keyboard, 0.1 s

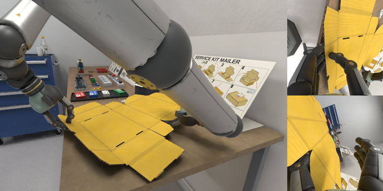R 83 223 570, -74 3 68, 11 -98 17, 106, tips 0 -63 145, 23 61 147, 0 61 147, -23 61 147. L -254 258 505, 43 83 36, 64 -56 53, 0, tips 0 -8 139, 23 -23 152, 0 -22 150, -23 -20 153. Base. Camera 310, 1 31 95, 100 -3 0

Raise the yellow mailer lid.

-
